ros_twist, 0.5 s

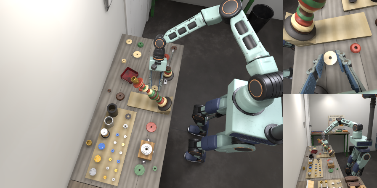R 474 -83 25, -7 53 -85, 99 13 0, 39. Base. Camera 443 466 1077, 9 -42 -91, -97 -23 1

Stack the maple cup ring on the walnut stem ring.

twist: {linear: {x: 0.028, y: -0.015, z: 0.148}, angular: {x: 0.00, y: 0.01, z: -0.24}}
gripper: {position: 0.029}
cmd_vel: {linear: {x: 0.000, y: 0.000}, angular: {z: 0.000}}
